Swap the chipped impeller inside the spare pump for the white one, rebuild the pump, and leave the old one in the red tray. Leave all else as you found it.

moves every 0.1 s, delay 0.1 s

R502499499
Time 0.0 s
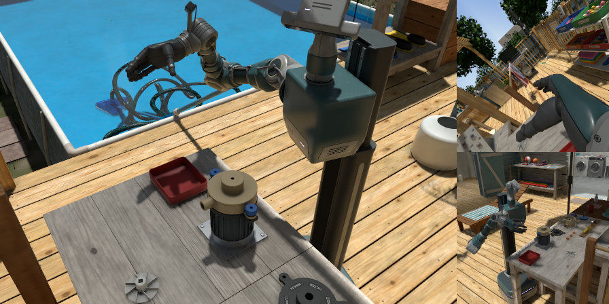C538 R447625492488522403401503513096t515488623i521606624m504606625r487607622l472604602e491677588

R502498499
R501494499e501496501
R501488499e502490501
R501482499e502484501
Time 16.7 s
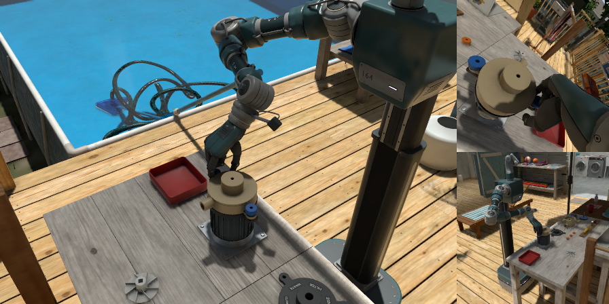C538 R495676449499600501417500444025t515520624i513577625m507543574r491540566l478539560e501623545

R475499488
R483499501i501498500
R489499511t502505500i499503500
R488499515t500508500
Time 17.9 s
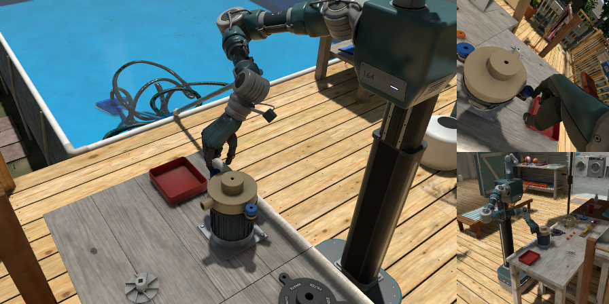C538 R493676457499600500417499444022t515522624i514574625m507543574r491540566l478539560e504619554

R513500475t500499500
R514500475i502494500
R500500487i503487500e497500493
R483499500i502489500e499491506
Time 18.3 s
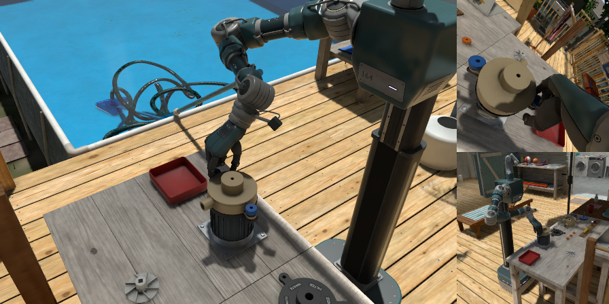C538 R495676449499600501417500444025t515521624i513579625m507543574r491540566l478539560e502623545

R484500503i503492500
R492500502
Ri499502500
Ri499504500
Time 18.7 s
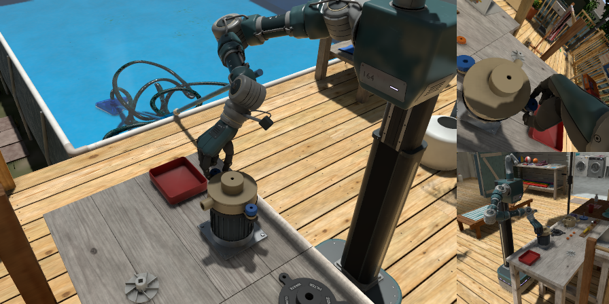C538 R490676450500600500418500443021t515520624i516569625m507543574r491540566l478539560e501621547

R500500501
R496500508
R494499516
R502499521
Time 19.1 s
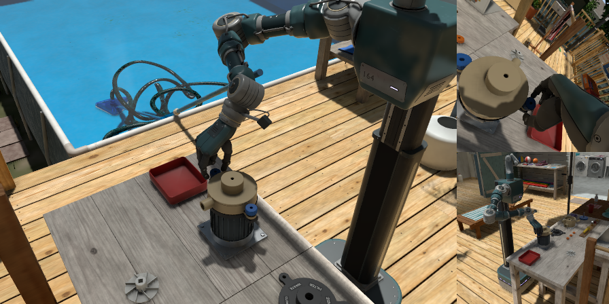C538 R489676452500600500417500444022t515521624i515573625m507543574r491540566l478539560e502621548

R512499521
R517500509
R514500494
R511500483
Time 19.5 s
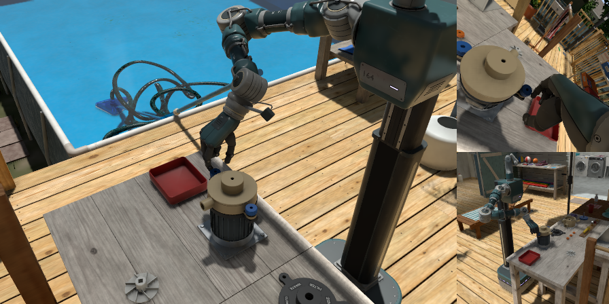C538 R493676458500600500417500444023t515520624i515573625m507543574r491540566l478539560e505618555

R510500480
R514499475
R513499471
R498499471i503490499e492502481
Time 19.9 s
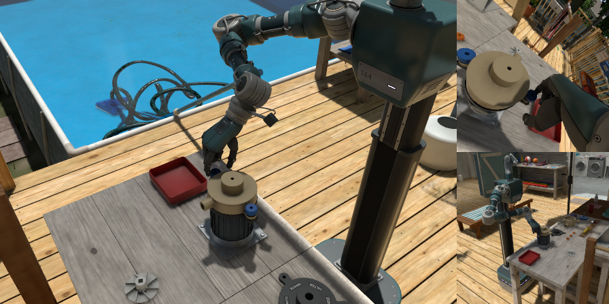C538 R494676452499600500416499445028t515520624i513584626m507543574r491540566l478539560e503622549

R476499479i502489499
R476498489i502495500
R483499502t502504500
R489499511t504516498i501490498m500500498r499500498l501501498
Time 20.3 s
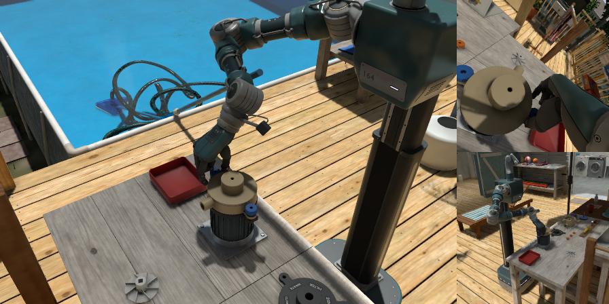C538 R488676445500600500418500443026t514516624i516571625m507543574r491540566l478539560e500623541

R487499515t501527495i502482495m500500497r500500497
R485500517t495505500i499505501m500500501r500500501l500500501
R487499519r500500502
R504500524t487505499
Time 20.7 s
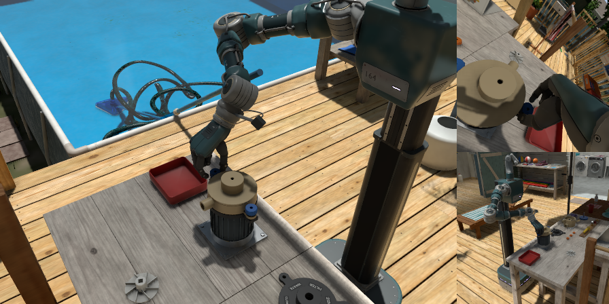C538 R485676450500600500418500443023t522515625i516565624m507543573r490540565l479539559e501620547

R529500525
R534499513t500501500
R523498496t502499500i500501500
R512500483
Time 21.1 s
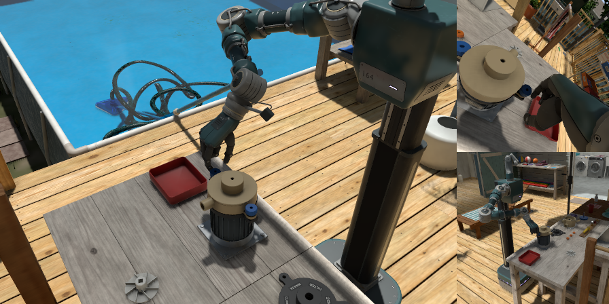C538 R493676458500600500417499444021t513521624i515573626m507543574r490540566l478539560e505618555

R509500479t501499500e492506482
R513499475
R513499471
R498499471i503490499
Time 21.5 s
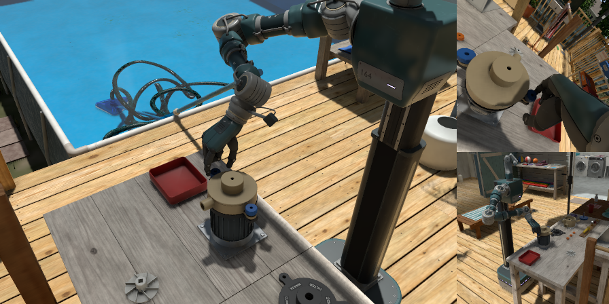C538 R495676450500600500417500444027t515520624i514582626m507543574r490540566l478539560e501623545

R476499479i503488499
R476498489
R483499502
R488499511t503505500i499501500
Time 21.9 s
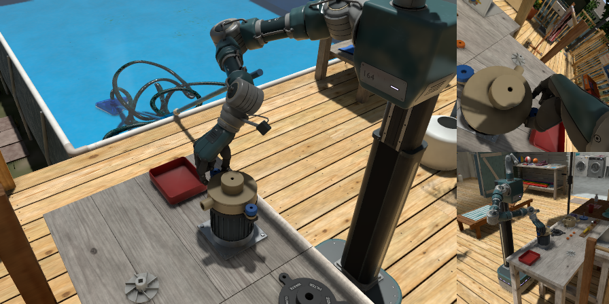C538 R488676445500600500418500443025t514516625i516570625m507543574r490540566l478539560e500623542

R487499515i499503500
R486499517t496508499
R489500518t493511498
R509500522t495512498
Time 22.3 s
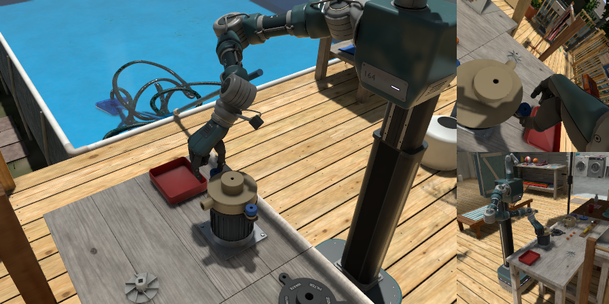C538 R484676451500600500418500443027t517516625i515573625m507543574r490540566l478539560e502621547

R532500524t499504499
R534499513t500498501e506496513
R522499497t501496501e498501497
R511500484
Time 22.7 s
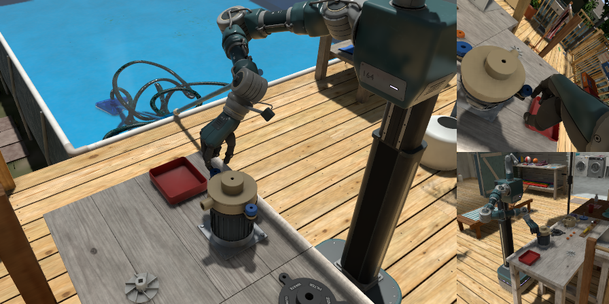C538 R493676458499600500417499444021t514522624i515573625m507543574r490540567l478539560e505618555

R510500479
R513499475i501500501
R514499471
R497500472i503488500
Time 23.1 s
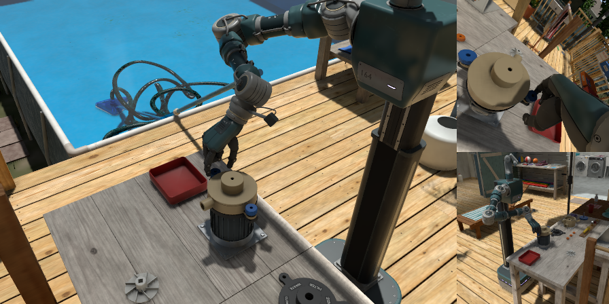C538 R495676450500600500417500444027t515521624i514581626m507543574r490540567l478539560e501623545

R475499479i502488499
R476499488i503494499
R483499502
R489499511t503504500i499502500
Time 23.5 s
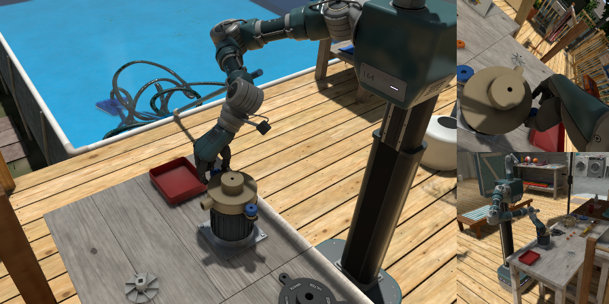C538 R488676445500600500418500443025t515516625i516569625m507543574r490540567l478539560e500623542

R487499515t501506500i499504501
R486500517t496508499
R489500518t494510499e505488518
R509500522t495512498
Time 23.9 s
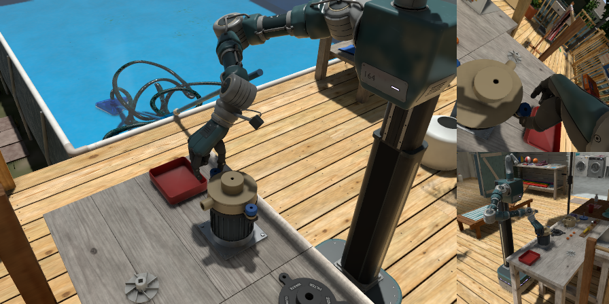C538 R484676451500600500418500443027t517516625i515573626m507543574r490540567l478539560e502621547

R531499524t498504499
R534499513t500498500
R522499497
R512500484
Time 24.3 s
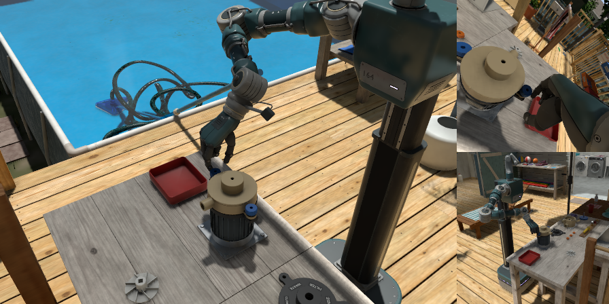C538 R493675458499600500417499444021t514522624i515574626m507543574r490540567l478539560e505618555

R510500479
R513500475
R514499473t500499500
R502499482i503489499
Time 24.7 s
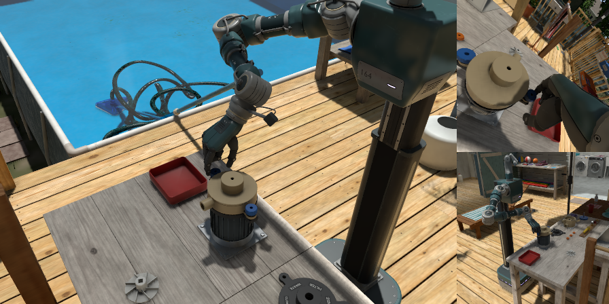C538 R494676452499600500416499445028t515521624i513585626m507543574r490540567l478539560e503622549

R484499498i502487498
R484499503i503492499
R491500503
Ri499502501
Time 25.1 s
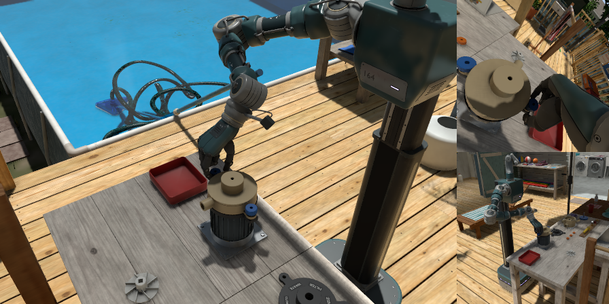C538 R491675450500600500417500444021t515520624i516570625m507543574r490540567l478539560e502622546

hold
hold
Ri500501500
R499499504i500501500
R493499511
